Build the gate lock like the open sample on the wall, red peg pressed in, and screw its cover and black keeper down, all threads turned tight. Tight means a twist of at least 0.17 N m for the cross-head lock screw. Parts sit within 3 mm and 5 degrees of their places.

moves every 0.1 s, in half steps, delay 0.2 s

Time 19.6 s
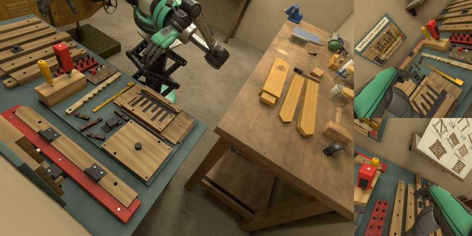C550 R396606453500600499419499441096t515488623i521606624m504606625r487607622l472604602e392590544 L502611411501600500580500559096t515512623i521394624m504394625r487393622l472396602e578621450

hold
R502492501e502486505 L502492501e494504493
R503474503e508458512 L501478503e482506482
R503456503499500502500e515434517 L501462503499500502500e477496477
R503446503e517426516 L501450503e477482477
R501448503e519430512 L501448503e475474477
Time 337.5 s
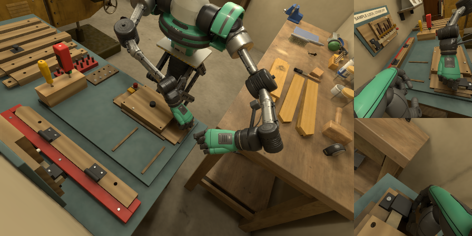C550 R540667370503600502584499445001t517534606i518556608m506543570r490541562l478540556e467612447 L555631330497593536600501505012t518472607i518434608m507456574r490460566l479461559e608603387

R499502502
R499504502
R499504502
R499504502
hold
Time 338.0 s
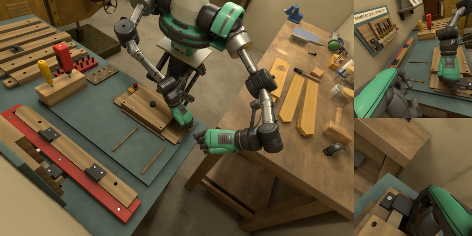C550 R540668370503600502584499445001t517534606i518556608m506543570r490541562l478540556e467613447 L555631330497593536600501505012t518472607i518434608m507456574r490460566l479461559e608603387

hold
hold
Rt500501500i500499500
Rt500499500i500499500
Ri500501500
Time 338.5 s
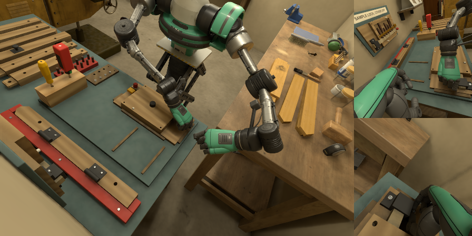C550 R540668371503600502584499445001t517534606i518556609m506543570r490541562l478540556e467613447 L555631330497593536600501505012t518472607i518434608m507456574r490460566l479461559e608603387

Rt500498500i500502500
Rt500498500i500503500
Rt500497500i499503500
hold
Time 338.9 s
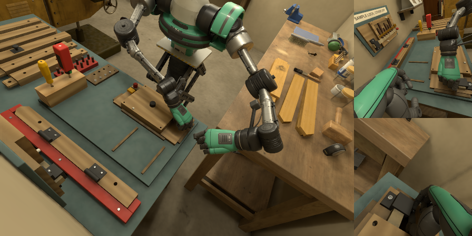C550 R540668371503600502584499445004t517532607i518558609m506543570r490541562l478540556e467613447 L555631330497593536600501505012t518472607i518434608m507456574r490460566l479461559e608603387

Rt500497500
hold
Rt500498500
R499494502t500498500
R497486501
R497476501
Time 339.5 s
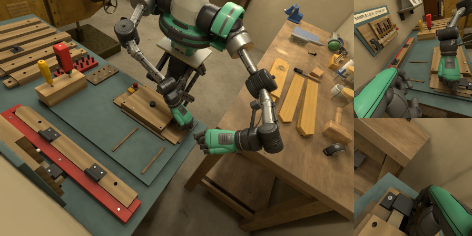C550 R540668371503600502584499445007t517530606i518560609m506543570r490541562l478540556e467613447 L555631330497593536600501505012t518472607i518434608m507456574r490460566l479461559e608603387

R500470500
R500474500
Rt500502500i500502499m500500502r500500502l500500501
R500496500t501503500l500500502
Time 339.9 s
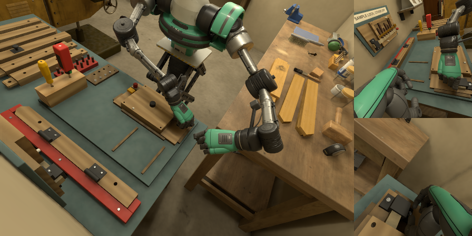C550 R540663370503600502584499445008t517528606i518560609m506543570r490541562l478540556e466610447 L555631330497593536600501505012t518472607i518434608m507456574r490460566l479461559e608603387

Rm500500502r500500502
Rm500500502r500500502
R490494509t500498500i500503500m500500502l500500501
R473486523m500500502r500500502
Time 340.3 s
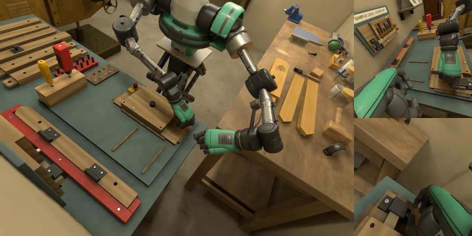C550 R540662370503600502584499445007t518531606i518562608m506543572r490541564l478540558e466610447 L555631330497593536600501505012t518472607i518434608m507456574r490460566l479461559e608603387

R450478538500502500500
R430470553l501499501e411488537
R418472561500504500500e403486551
R414480566500506500500e407492561
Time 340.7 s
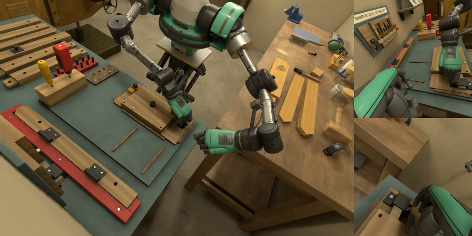C550 R533658377503600501583498444010t518529606i518565608m506543574r490541566l478540559e452609452 L555631330497593536600501505012t518472607i518434608m507456574r490460566l479461559e608603387

R414484566500506500500e414494571
R412490565500508500500e422496578
R412494565500512500500e428496585
R411498567501512498500e434494592
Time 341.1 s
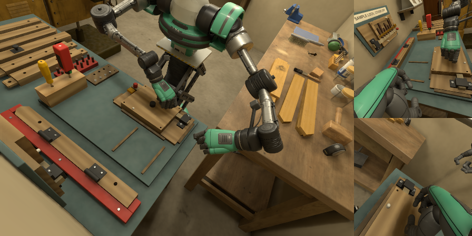C550 R514654391503600500581498441010t518529606i518565608m506543574r490541566l479539559e433608467 L555631330497593536600501505012t518472607i518434608m507456574r490460566l479461559e608603387

R411500567501514498500
R412498565501516498500
R414500566498518499500
R411502567498520499500
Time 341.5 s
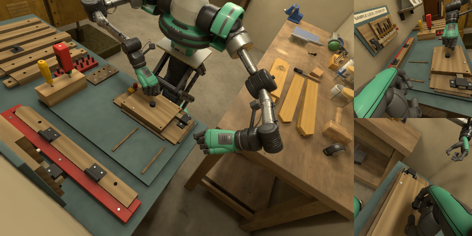C550 R495654405504600498574496433010t518529606i518565608m506543574r490541566l479539559e420606489 L555631330497593536600501505012t518472607i518434608m507456574r490460566l479461559e608603387

R411502567498522499500
R412504565499524497500
R414508566498524499500
R414514566498526499500
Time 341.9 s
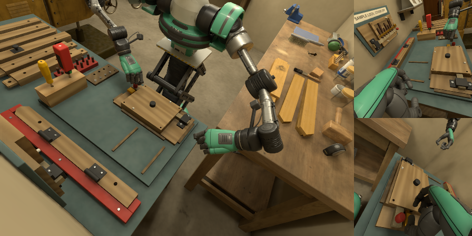C550 R476654420504600495562493422010t518529606i518565608m506543574r490541566l479539559e415602516 L555631330497593536600501505012t518472607i518434608m507456574r490460566l479461559e608603387

R417522565498528499500
R418534561498528499500
R428540554498526499500
R440540545498522499500
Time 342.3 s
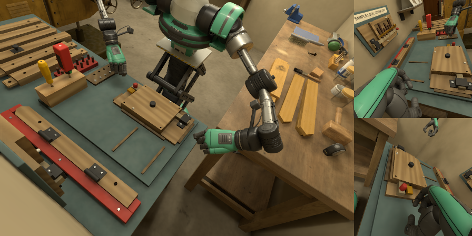C550 R457658434504600492545491411010t518529606i518565608m506543574r490541566l479539559e419594539 L555631330497593536600501505012t518472607i518434608m507456574r490460566l479461559e608603387

R456534534497516501500
R470524525497512501500
R483514515500508500500
R491506505
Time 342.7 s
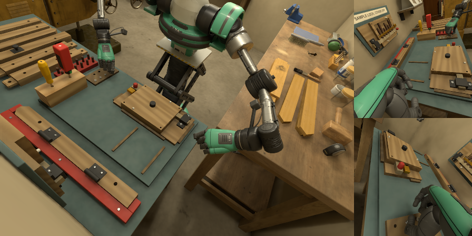C550 R445666443503599489531489406010t518529606i518565608m506543574r490541566l479539559e422589548 L555631330497593536600501505012t518472607i518434608m507456574r490460566l479461559e608603387

R497502501
hold
hold
R500512500
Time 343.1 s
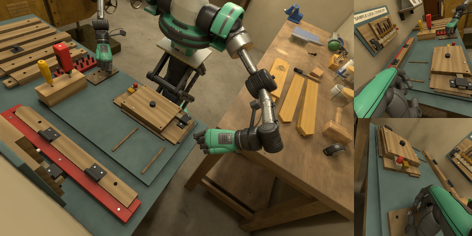C550 R443667444503599489529489405010t518529606i518565608m506543574r490541566l479539559e422589548 L555631330497593536600501505012t518472607i518434608m507456574r490460566l479461559e608603387

R501524503
R501522503
R500512500
hold
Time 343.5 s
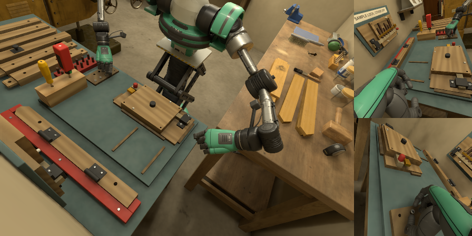C550 R443671445503599489529489405010t518529606i518565608m506543574r490541566l479539559e422590547 L555631330497593536600501505012t518472607i518434608m507456574r490460566l479461559e608603387

hold
Rt500504501i500495500
hold
Rt500504501i500495500
Ri501495500
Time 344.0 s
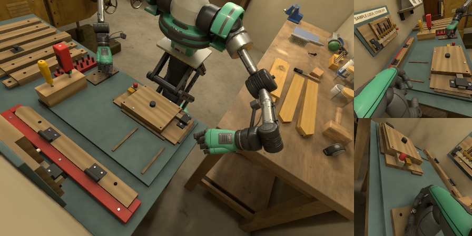C550 R443671444503599489529489405007t518531606i518562608m506543574r490541566l479539559e422590547 L555631330497593536600501505012t518472607i518434608m507456574r490460566l479461559e608603387

Rt500502500i501495500
Rt500502500i501495500
Rt500499500i500499499
Ri500499498m500500498r500500498l500500499
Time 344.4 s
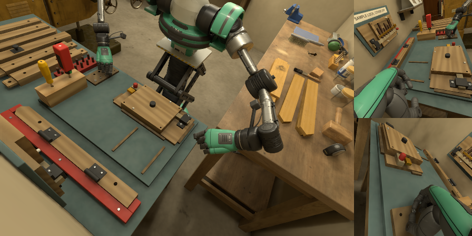C550 R443671444503599489529489405001t518534606i519557608m506543574r490541566l479539559e422590547 L555631330497593536600501505012t518472607i518434608m507456574r490460566l479461559e608603387

Rm500500497r500500497l500500498
Rt500501500i500497499r500500497l500500498
R500496500m500500498r500500497l500501498
R500488500
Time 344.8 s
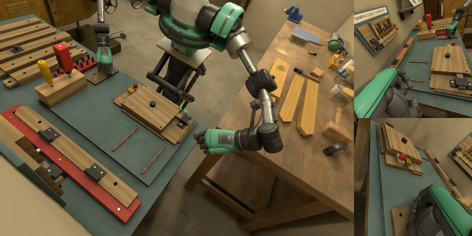C550 R444671444503599489529489405001t518534606i519557607m506543572r490541564l479539558e422591547 L555631330497593536600501505012t518472607i518434608m507456574r490460566l479461559e608603387

R500478500
R499470502
R500472500
hold
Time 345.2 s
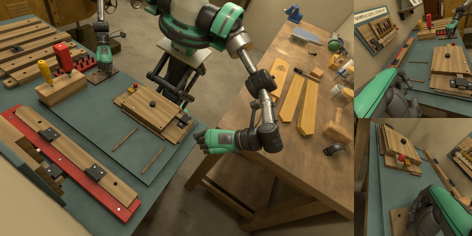C550 R443667445503599489529489405001t517534606i519556608m507543570r490541562l478540556e423589548 L555631330497593536600501505012t518472607i518434608m507456574r490460566l479461559e608603387

hold
hold
R516488492
R536476480500498500500
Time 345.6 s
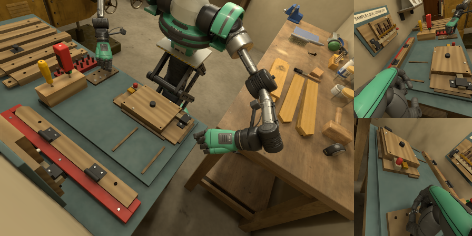C550 R443665444503599489529489405001t517534606i519556608m507543570r490541562l478540556e423588549 L555631330497593536600501505012t518472607i518434608m507456574r490460566l479461559e608603387

R552466468
R564462460500496500500
R572468456e477524445
R575478455500496500500e477532434
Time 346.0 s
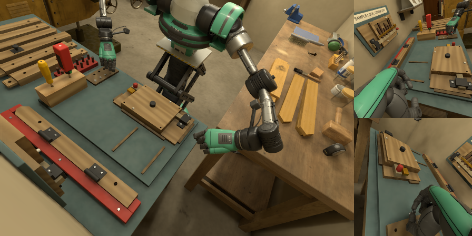C550 R452660439503599489530489405001t517534606i519556608m507543570r490541562l478540556e420592543 L555631330497593536600501505012t518472607i518434608m507456574r490460566l479461559e608603387

R577486456500496500500e481538425
R580492458501496498500e486542418
R580494458498496499500e493542413
R579496457498496499500
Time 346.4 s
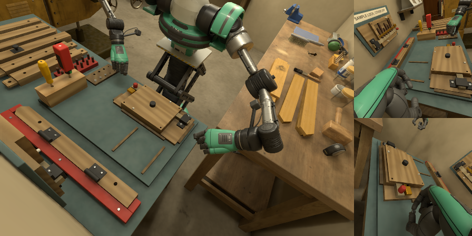C550 R469656429504599490533489406001t517534606i519556608m507543570r490541562l478540556e416600527 L555631330497593536600501505012t518472607i518434608m507456574r490460566l479461559e608603387

R579498455500496500500
R579498455500494500500
R579498457
R580498458497496501500t500502499i500499500m500500499l501500499
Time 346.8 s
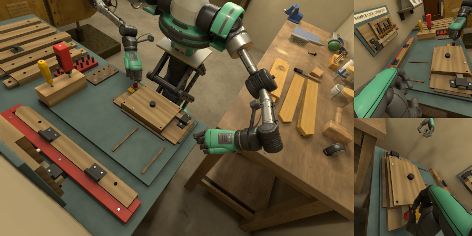C550 R486655419504599490536489407001t517534606i519556608m507543570r490541562l478540556e417610506 L555631330497593536600501505012t518472607i518434608m507456574r490460566l479461559e608603387

R580500458497496501500e536526407
R579500457500496500500
R579500457500496500500
R579500457498494499500
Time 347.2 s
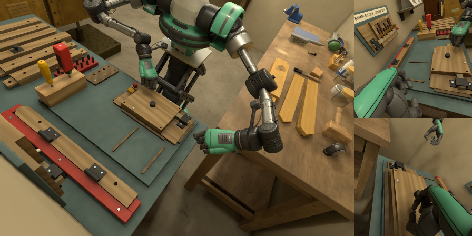C550 R504655410504599490539489409001t517534606i518556609m507543569r490541562l479540556e425616485 L555631330497593536600501505012t518472607i518434608m507456574r490460566l479461559e608603387

R579500457
R579500457498496499500e560508429
R578500459500496500500e562502435
R572502463500496500500e560502445
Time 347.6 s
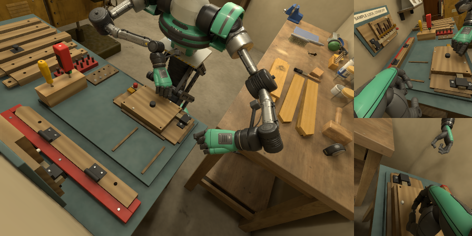C550 R521655400505599490542489410001t517534606i518557609m507543569r490540562l479540556e438619469 L555631330497593536600501505012t518472607i518434608m507456574r490460566l479461559e608603387

R555508471
R536516482498498499500
R516516492
R504514500
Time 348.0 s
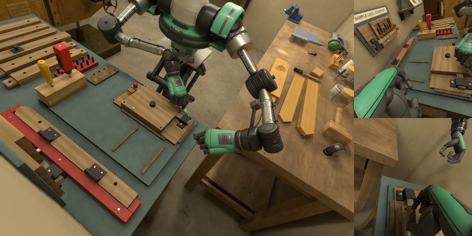C550 R535657392505599491544490411001t517534606i518557609m507543569r490540562l479540556e448620460 L555631330497593536600501505012t518472607i518434608m507456574r490460566l479461559e608603387

hold
hold
hold
hold
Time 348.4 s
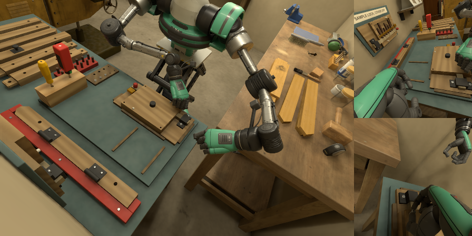C550 R537659392505599490545489411001t517534606i518557609m507543569r490540562l479540556e449621460 L555631330497593536600501505012t518472607i518434608m507456574r490460566l479461559e608603387

R499502497
R500504496
R502504496
R501504498
R498506499
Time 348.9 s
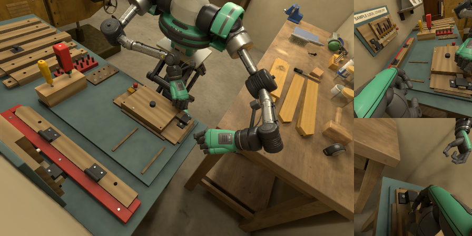C550 R537660391505599490545489411001t517534606i518557609m507543569r490540562l479540556e449621460 L555631330497593536600501505012t518472607i518434608m507456574r490460566l479461559e608603387

R498504499
R500502500
hold
hold
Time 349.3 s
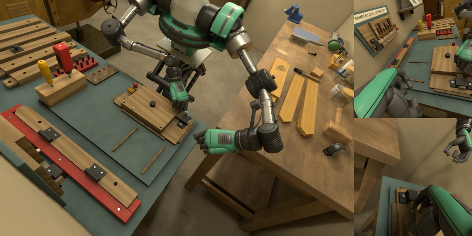C550 R536661391505599490545489411001t517534606i518557609m507543569r490540562l479540556e449622460 L555631330497593536600501505012t518472607i518434608m507456574r490460566l479461559e608603387

Ri501497498
hold
R500502500
R500504500
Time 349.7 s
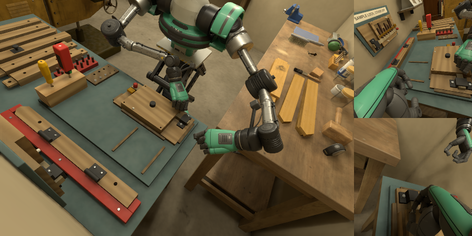C550 R537661391505599490545489411000t517534606i519556608m507543569r490540562l479540556e449622460 L555631330497593536600501505012t518472607i518434608m507456574r490460566l479461559e608603387

R500504500
R501504503
hold
hold
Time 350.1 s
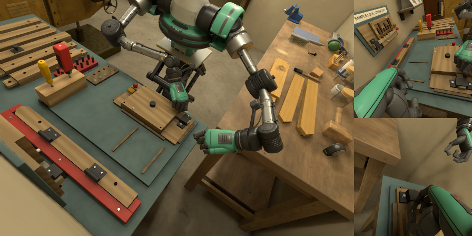C550 R537662391505599490545489411000t517534606i519556608m507543569r490540562l479540556e449622460 L555631330497593536600501505012t518472607i518434608m507456574r490460566l479461559e608603387

hold
Rt500501500i500499500
Rt499500500i500499500
Rt500499500i500501500
Rt500498500i500502500
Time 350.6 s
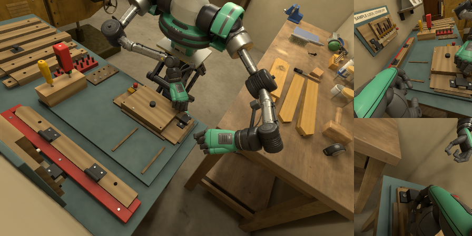C550 R537662391505599490545489411001t517534606i519556608m507543569r490540562l479540556e449622461 L555631330497593536600501505012t518472607i518434608m507456574r490460566l479461559e608603387

Rt501497500i500503499
Rt501497500i500503500
Rt500496500i499506500m500500502r500500502l500500502
Rt500498500i499505500m500500503
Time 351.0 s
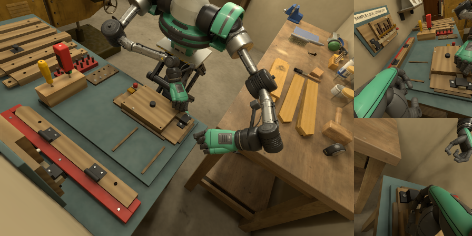C550 R537662391505599490545489411005t518531606i519559608m507543569r490540562l479540556e449622461 L555631330497593536600501505012t518472607i518434608m507456574r490460566l479461559e608603387

Rm500500504r500500502
Rr500500502l500500502
Rr500500502
hold
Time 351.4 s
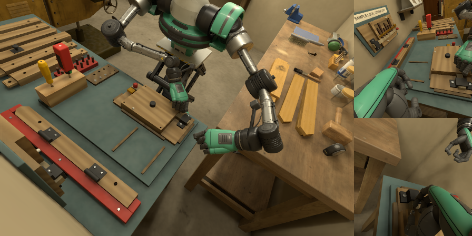C550 R537662391505599490545489411010t518529606i518564608m507543574r490540565l479540559e449622461 L555631330497593536600501505012t518472607i518434608m507456574r490460566l479461559e608603387

R500492500r500500501l500499501
R498476499
R487468505
R467472517
R445480527
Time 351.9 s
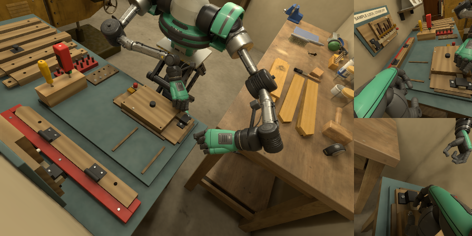C550 R536658391505599490545489411010t518529606i518564608m507543574r490540566l478539560e448621460 L555631330497593536600501505012t518472607i518434608m507456574r490460566l479461559e608603387

R429484535e438484546
R418488542e432482559
R413492544500502500500e431482571
R408494544
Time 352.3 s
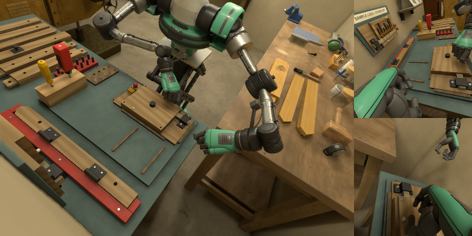C550 R521654399505599490544488411010t518529606i518564608m507543574r490540566l478539560e435618470 L555631330497593536600501505012t518472607i518434608m507456574r490460566l479461559e608603387

R406496543502502501500
R408498544502502501500
R408500544502504501500
R407500542502504501500
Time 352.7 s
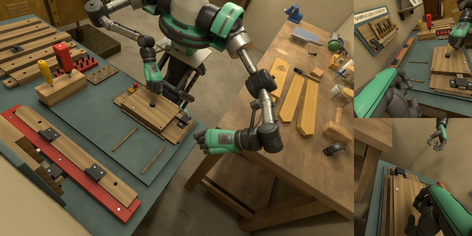C550 R501654408505599489543488410010t518529606i518564608m507543574r490540566l478539560e422614490 L555631330497593536600501505012t518472607i518434608m507456574r490460566l479461559e608603387

R409500542500504500500
R408500544500506500500e478456599
R408502544502506501500
R407504542502506501500
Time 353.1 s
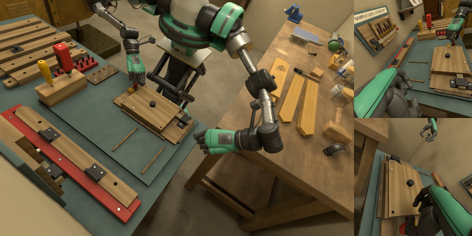C550 R478654419504599489539488409010t518529606i518564608m507543574r490540566l478539560e416606512 L555631330497593536600501505012t518472607i518434608m507456574r490460566l479461559e608603387

R409506542500506500500
R411512543500506500500
R413518542500508500500
R422524537502508501500
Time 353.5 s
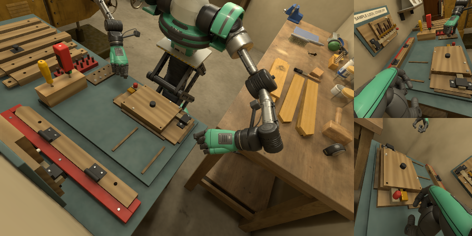C550 R460655428504599489535488407010t518529606i518564608m507543574r490540566l478539560e417597532 L555631330497593536600501505012t518472607i518434608m507456574r490460566l479461559e608603387

R433534531502506501500
R446538525500504500500
R455534520500504500500
R465528516
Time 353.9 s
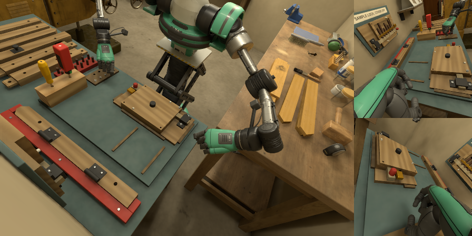C550 R445662435503599489531488406010t518529606i518564608m507543574r490540566l478539560e419593541 L555631330497593536600501505012t518472607i518434608m507456574r490460566l479461559e608603387

R473522513500502500500
R483514510500502500500
R492506503
hold
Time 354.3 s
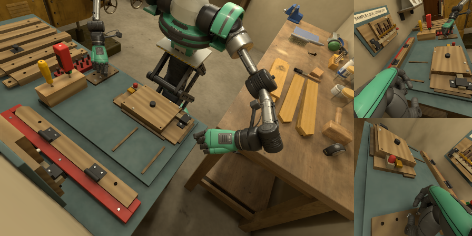C550 R439667438503599489529488405010t518529606i518564608m507543574r490540566l478539560e420592543 L555631330497593536600501505012t518472607i518434608m507456574r490460566l479461559e608603387

hold
hold
hold
R501512503
R501524503
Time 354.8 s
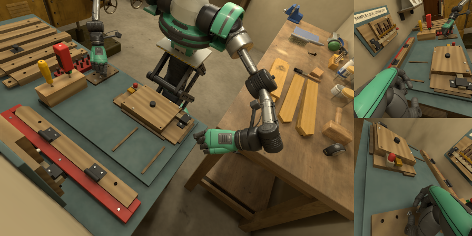C550 R439667437503599489529488405010t518529606i518564608m507543574r490540566l478539560e420592543 L555631330497593536600501505012t518472607i518434608m507456574r490460566l479461559e608603387

R501522503
R502512501
R500504500
hold
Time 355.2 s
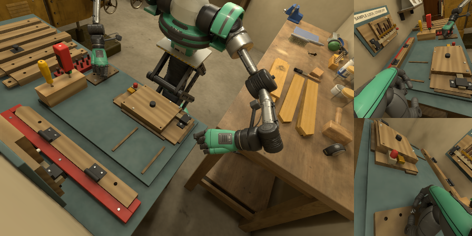C550 R439671438503599489529488405010t518529606i518564608m507543574r490540566l478539560e420594542 L555631330497593536600501505012t518472607i518434608m507456574r490460566l479461559e608603387

hold
Rt500502501i500497500
Rt500504501i500495500
Ri501495500
Rt500503500i501495500
